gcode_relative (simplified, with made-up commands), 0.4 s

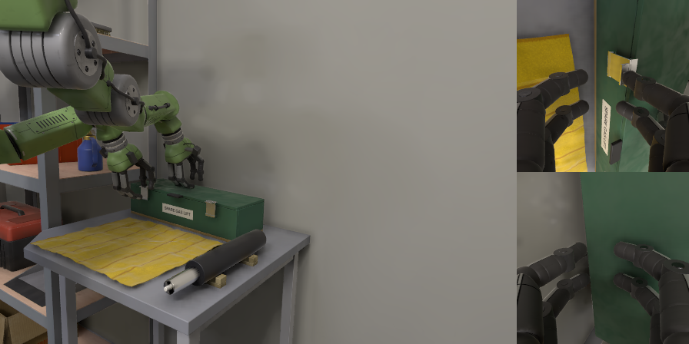R 668 71 119, 47 -1 -88, -88 2 -47, 26, tips 18 -23 147, 18 19 145, -18 19 145, -18 -23 147. L 534 146 100, 49 0 -87, 87 -1 49, 34, tips 18 27 146, 18 -23 146, -18 -23 146, -18 23 146. Base. Camera -120 -673 332, 84 53 -16, 54 -84 5

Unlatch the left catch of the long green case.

T1 G91 G1 X0.0 Y0.0 Z0.0 A0.0 B0.0 C0.0 S34.2
T1 M100 (index) 0.0 3.9 1.3
T1 M100 (middle) 0.0 3.5 1.5
T2 G91 G1 X-10.0 Y2.7 Z-4.0 A0.0 B0.0 C0.0 S25.6
T2 M100 (thumb) 0.1 -2.7 -0.4
